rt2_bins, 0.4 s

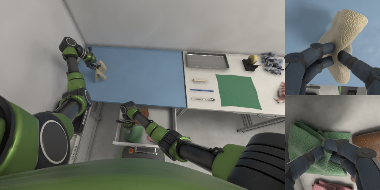R 296 123 739, 0 0 -100, 100 0 0, 2, tips 0 -20 143, 12 -4 143, -12 1 146. L 654 412 969, 17 0 -98, 1 -100 0, 1, tips 0 15 144, 12 -4 146, -12 -3 145. Base. Head 6 63. Camera 97 9 1692, 45 4 -89, 10 -99 0

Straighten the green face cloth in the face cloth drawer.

0 132 125 120 128 128 112 255 128 128 128 128 128 128 128 128 128 128 128 128 128 128 128 255 128 128 128 128 128 128 128 128 128 128 128 128 128 128
